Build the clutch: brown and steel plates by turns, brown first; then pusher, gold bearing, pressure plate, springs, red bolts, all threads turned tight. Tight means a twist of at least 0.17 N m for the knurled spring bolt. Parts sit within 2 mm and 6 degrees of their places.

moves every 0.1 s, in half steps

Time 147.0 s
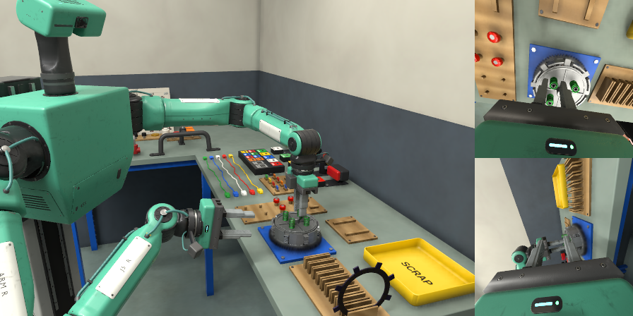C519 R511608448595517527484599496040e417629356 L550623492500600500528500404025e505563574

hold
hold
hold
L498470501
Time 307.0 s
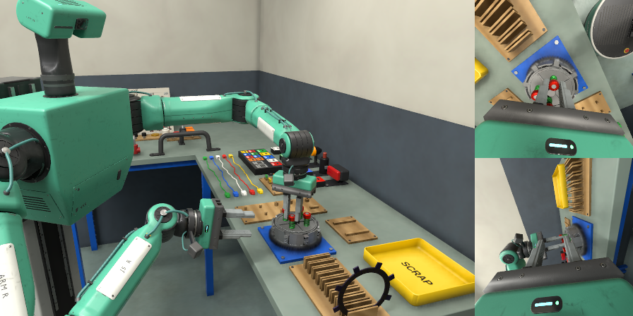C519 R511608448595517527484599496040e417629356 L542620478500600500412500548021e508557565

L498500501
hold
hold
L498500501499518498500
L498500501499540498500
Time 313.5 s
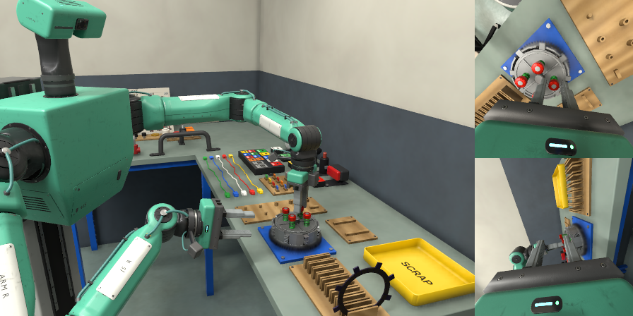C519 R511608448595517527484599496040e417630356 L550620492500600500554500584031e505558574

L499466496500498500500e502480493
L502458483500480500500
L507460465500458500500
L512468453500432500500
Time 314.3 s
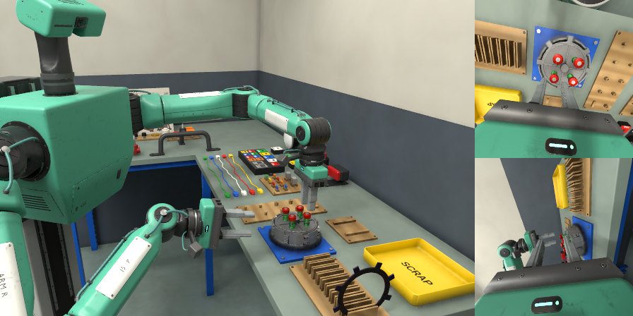C519 R511608448595517527484599496040e417629356 L553612481500600500473500596031e509553564

Re506504498 L498534501500446500500e501518496
L498530501499470498500
L498526499500490500469
L498514499
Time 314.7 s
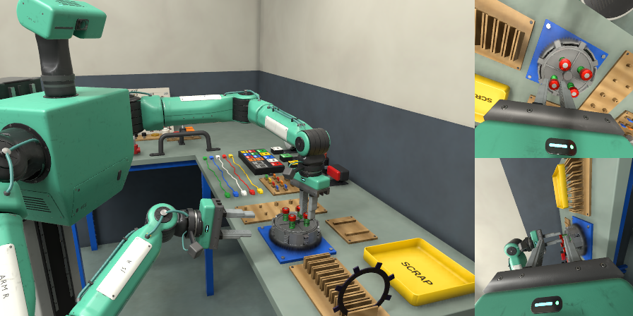C519 R511608448595517527484599496040e417630356 L553620481500600500448500586023e509556563

hold
hold
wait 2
L498502501499520498500
L498502501499540498500
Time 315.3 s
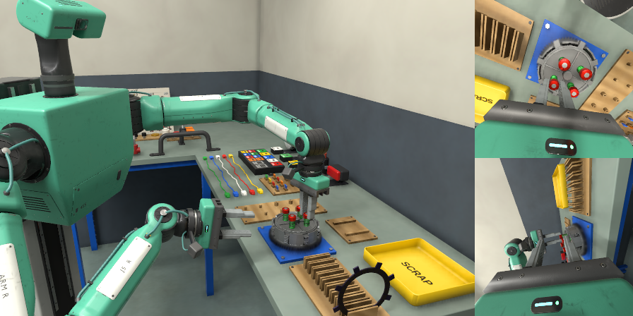C519 R511608448595517527484599496040e417630356 L553620481500600500453500588021e509557563

L498502501500562500500
L498502499500580500500e500504494
L498502499500588500500
L498502499500586500500
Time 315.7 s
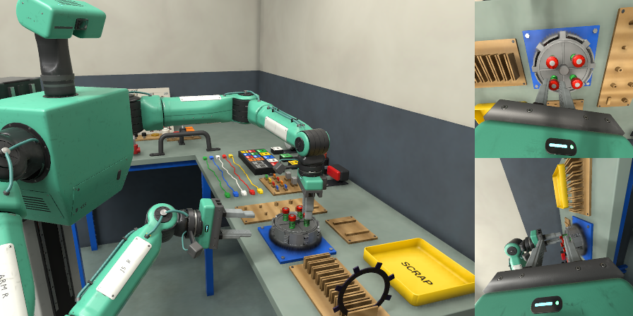C519 R511608448595517527484599496040e417630356 L553620481500600500496500600021e509557563

L498502501498570501500e502502499
L498502501498552501500
L498500501499530498500
hold
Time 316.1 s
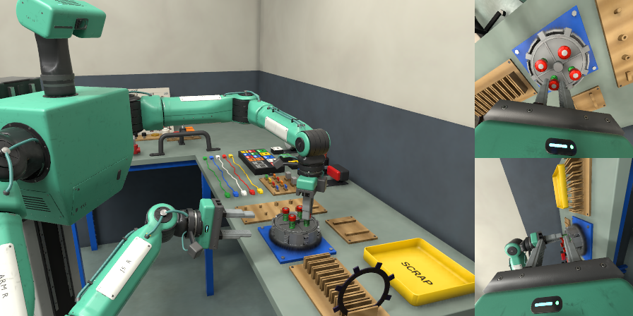C519 R511608448595517527484599496040e417629356 L553620481500600500541500591021e509557563

L498500501500504500500
hold
hold
L498500501500502500510
hold
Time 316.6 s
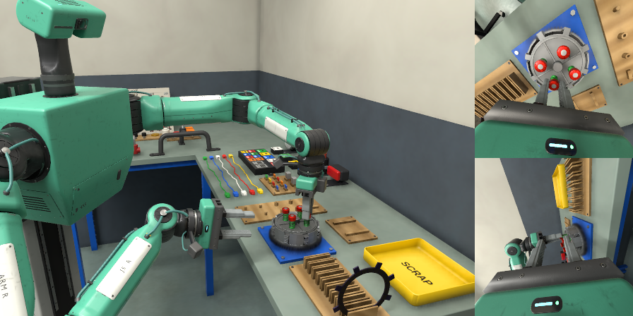C519 R511608448595517527484599496040e417629356 L553620481500600500542500591021e509557563

hold
hold
L496494499500500500520
L496474499
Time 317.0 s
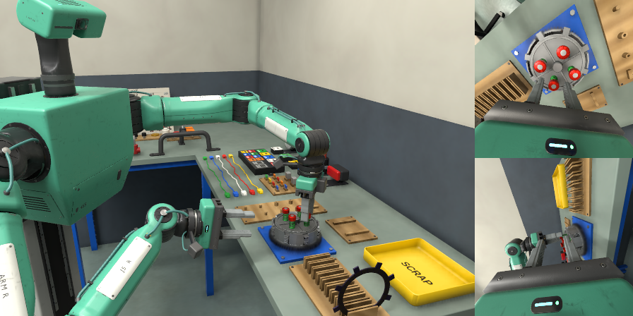C519 R511608448595517527484599496040e417629356 L553620481500600500543500590051e509557563

L493454504
L476442517
L454440529e485472542
L441444541e479470551
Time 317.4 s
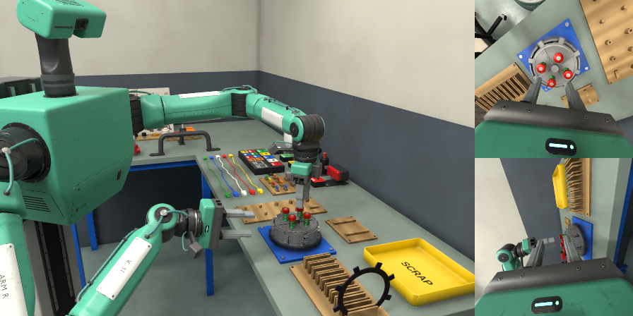C519 R511608448595517527484599496040e417629356 L548609485500600500543500590051e507552569

L436448545
L432452546
L436452545
L446460538
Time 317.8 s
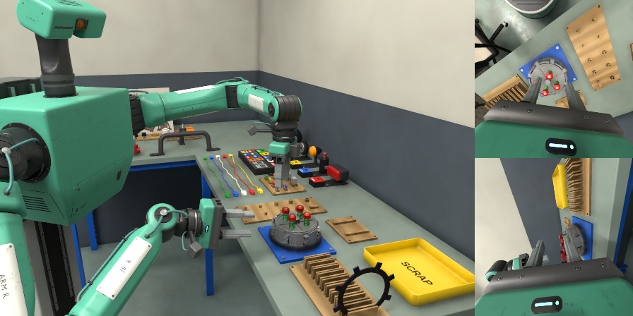C519 R511608448595517527484599496040e417630356 L536600494501600500543500590051e501548582

L459472526
L477484513
hold
hold
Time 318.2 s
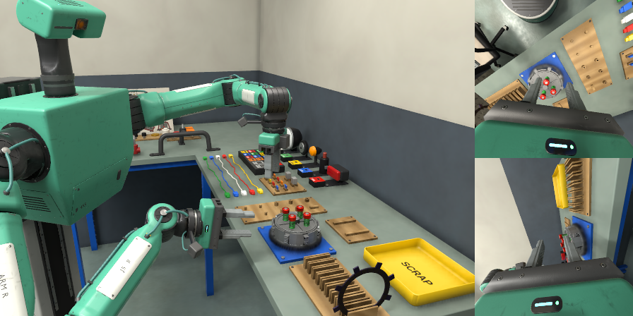C519 R511608448595517527484599496040e417630356 L529595499500600500543500590051e498547586

hold
hold
hold
hold
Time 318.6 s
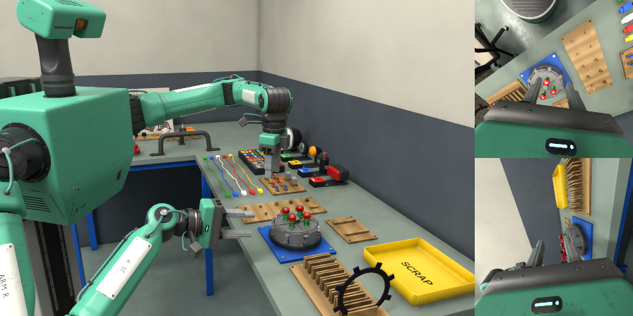C519 R511608448595517527484599496040e417630356 L529595499500600500543500590051e498547586

hold
hold
hold
hold
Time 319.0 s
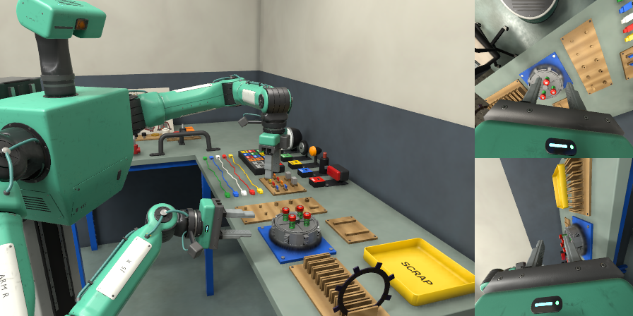C519 R511608448595517527484599496040e417630356 L529595499500600500543500590051e498547586

done
